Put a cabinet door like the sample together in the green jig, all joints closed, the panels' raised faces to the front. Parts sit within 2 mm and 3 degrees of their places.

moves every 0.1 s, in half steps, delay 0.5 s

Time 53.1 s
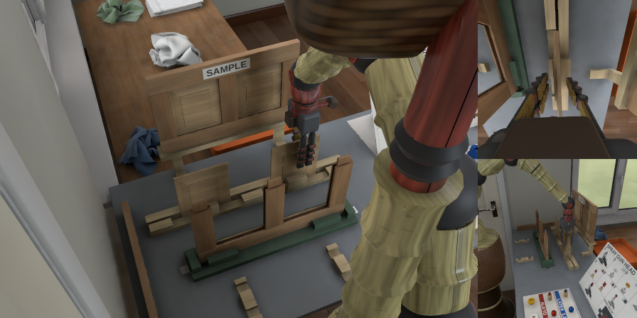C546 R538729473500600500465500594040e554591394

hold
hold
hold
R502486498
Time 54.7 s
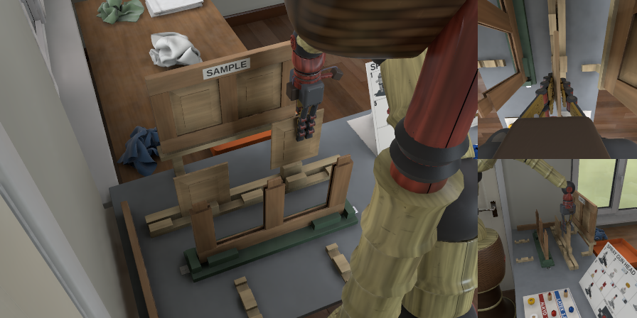C546 R538700471500600500465500594012e557577380

R501406448
R505416436
R510436418
R517466409
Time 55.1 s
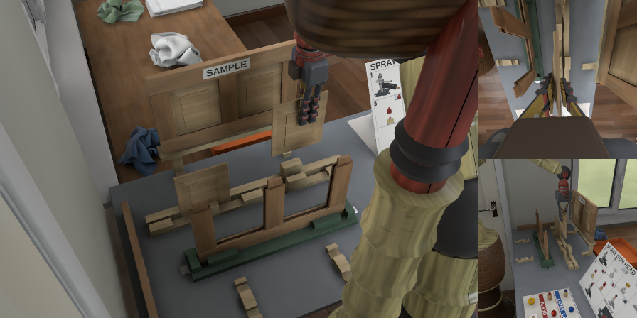C546 R538683464500600501465499594012e559571369

R519494411
R518512429
R515516451
R509512474
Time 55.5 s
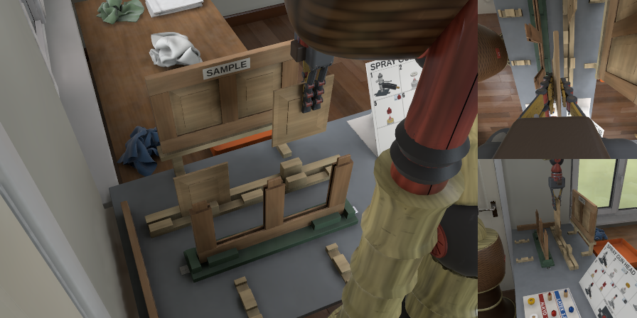C546 R538663451500600501465499594012e563562350

R505508490
R502504496
hold
hold
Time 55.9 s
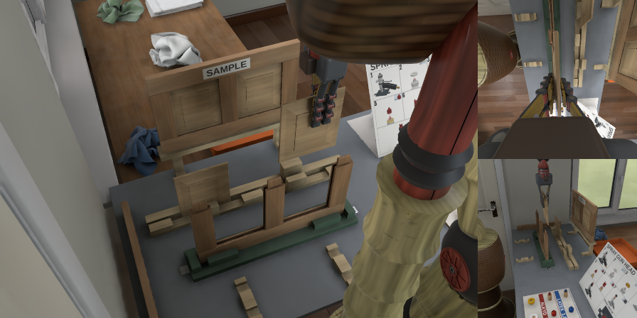C546 R541662434500600501465499594012e566560337

hold
hold
hold
hold
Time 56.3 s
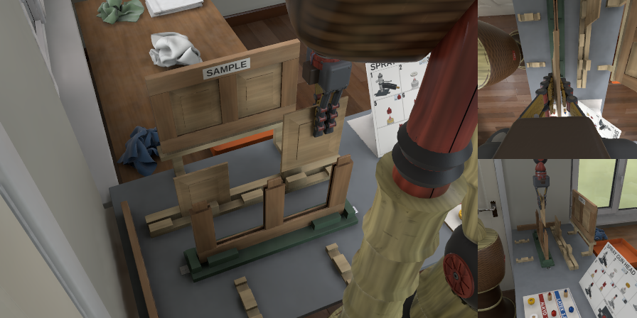C546 R541664432500600500465500594012e566560337

hold
R504500498
R504504496498500500500
R504506496
R504508498
R504508498
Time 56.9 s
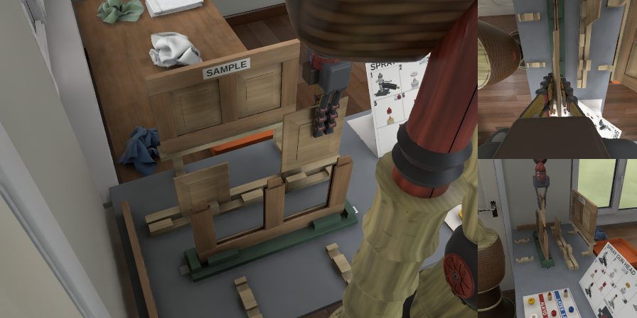C546 R542664432500600500465500594012e566560336

R502508498
R502506498
R502506498
R502506500
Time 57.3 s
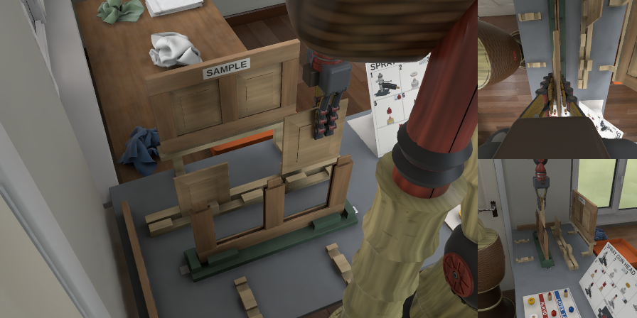C546 R542666432501600499465501594012e566560337

R502508500
R502508498
R502508498
R502506498
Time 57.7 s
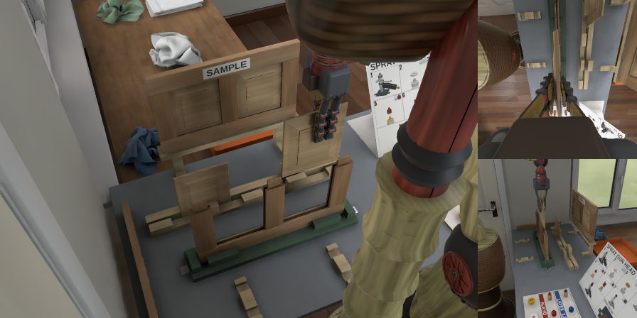C546 R542668432501600499465501594012e566560338

R502508498
R502508498
R502508498
R504508496
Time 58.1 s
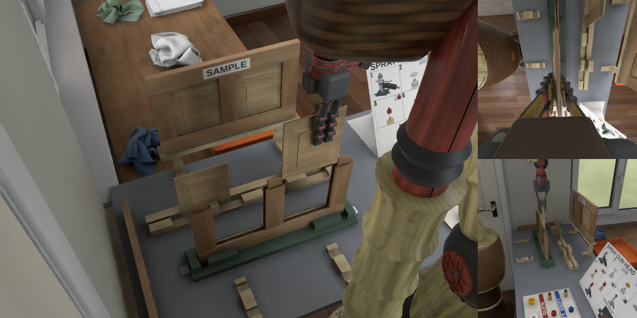C546 R542671432501600499465501594012e565561339

R504508496
R502504498
hold
hold
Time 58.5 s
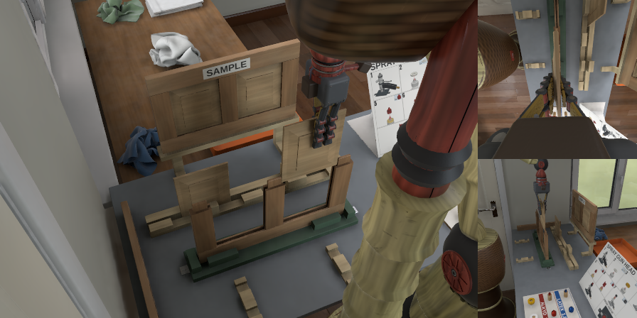C546 R542673432501600499465501594012e565561340

hold
hold
hold
R502518498
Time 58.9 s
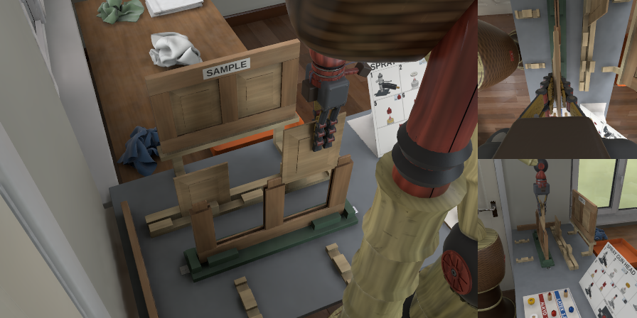C546 R542675432501600499465501594012e565561341

R502540498
R502558498498498500500
R502564498
R504570496
R504568496
R502568496
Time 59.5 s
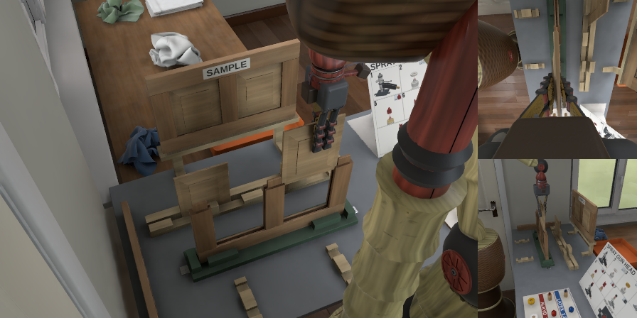C546 R542677432501600499465501594012e565561341

R502568496
R502564498
R502558498
R502544496
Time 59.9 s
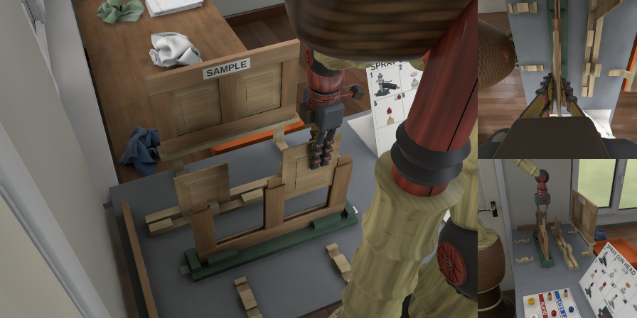C546 R542694432501600498464502593012e563565350

R502528496
R502512496
hold
hold
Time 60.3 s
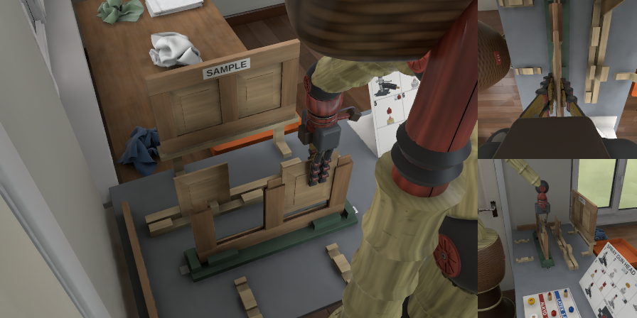C546 R542708432501600498464502593012e561569357

hold
hold
hold
hold
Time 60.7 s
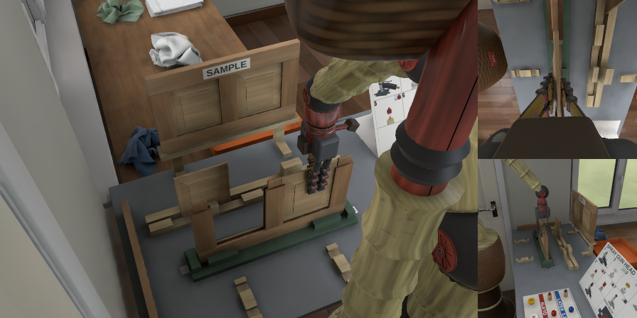C546 R542712432500600499464501593012e560570360

R502498498500500500500
R504502498
R504504498
R502504498
R502504498
R502506498
R502506498
R502506498
R502506498
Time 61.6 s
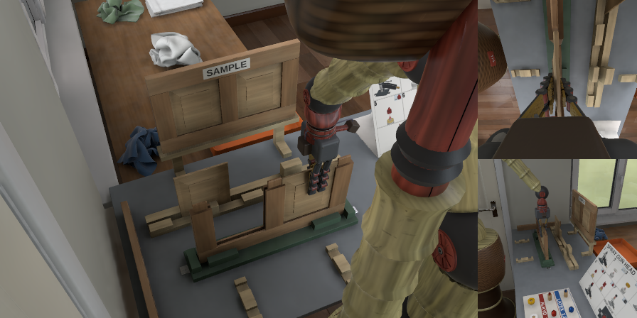C546 R542713432500600499464501593012e560570360

R502496498
hold
hold
hold
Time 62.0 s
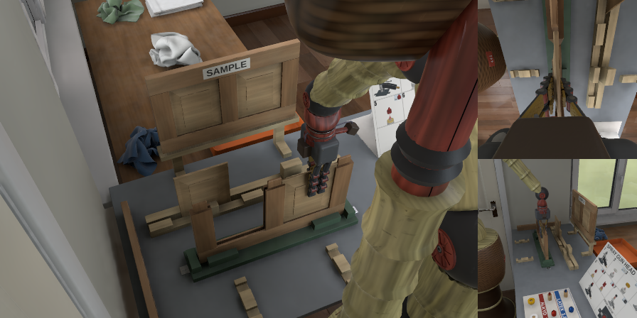C546 R542715432500600499464501593012e560571361

hold
hold
R502496498500500500529
hold
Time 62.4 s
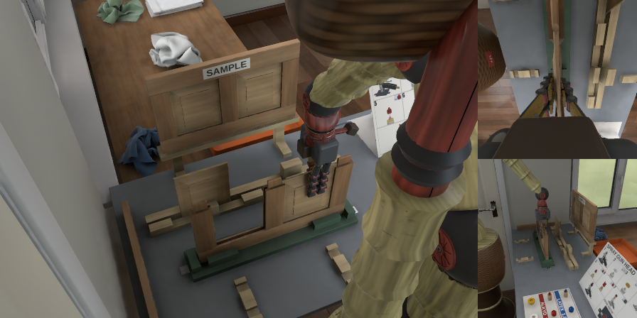C546 R542715432501600499464501593012e560571361

R502498498
hold
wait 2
R502496498
hold
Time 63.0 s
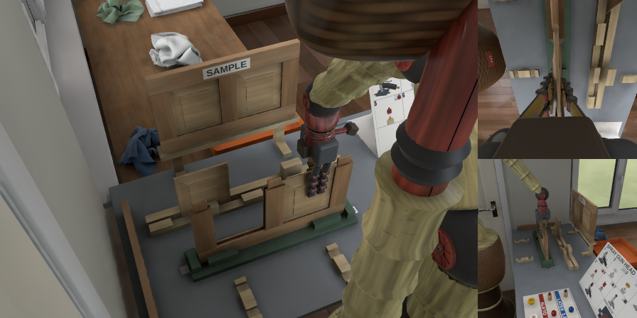C546 R542715432501600499464501593013e560571361

hold
R502484498
R502460498
R502430500
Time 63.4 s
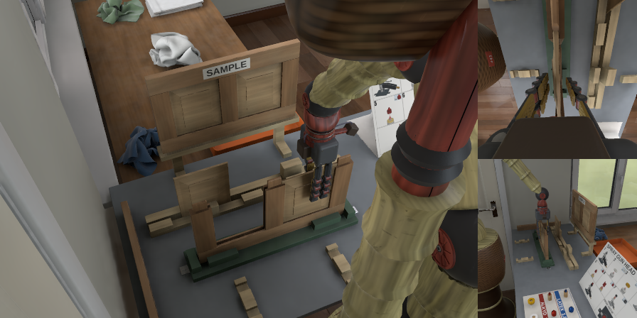C546 R542715432501600499464501593041e560571362

R502406498
R498394500
R490390501
R461414510
